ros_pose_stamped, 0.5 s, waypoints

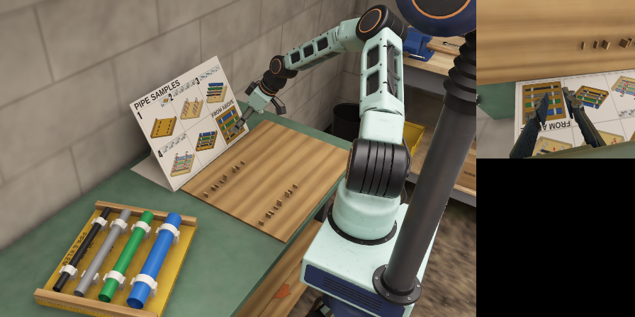R 551 -374 100, 49 7 -87, -12 99 1, 34. Base. Camera -70 749 943, 38 -69 -61, -87 -50 2
pose: {position: {x: 0.5509, y: -0.3742, z: 0.0997}, orientation: {x: -0.058, y: 0.965, z: 0.019, w: 0.256}}
gripper: {position: 0.0339}
base: {forward: 0.0000, left: 0.0000, turn_left: 0.000}

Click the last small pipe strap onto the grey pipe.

pose: {position: {x: 0.5772, y: -0.5720, z: 0.0934}, orientation: {x: 0.167, y: 0.931, z: -0.057, w: 0.321}}
gripper: {position: 0.0349}
